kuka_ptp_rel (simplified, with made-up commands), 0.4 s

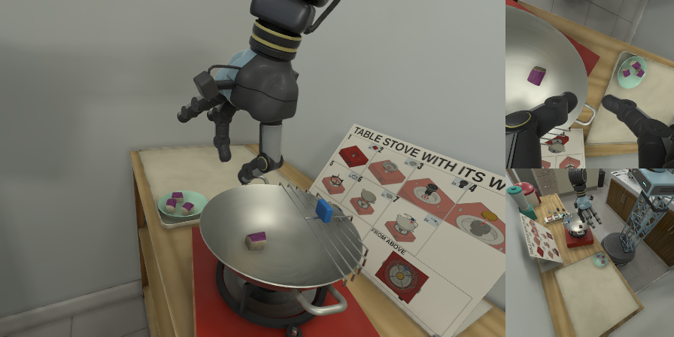R joints 25 67 59 112 -58 43 -63, 594 267 249, -15 26 -95, -57 76 30, 33, tips 0 -29 176, 30 125 157, 0 27 178, -30 122 160. Torso joints 756. Base. Camera 558 -128 415, 15 90 -41, 99 -11 12

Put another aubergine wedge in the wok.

PTP_REL {A1 -11.97, A2 1.20, A3 -0.26, A4 -2.24, A5 -5.43, A6 6.47, A7 -8.20}
GRIP(33.4)
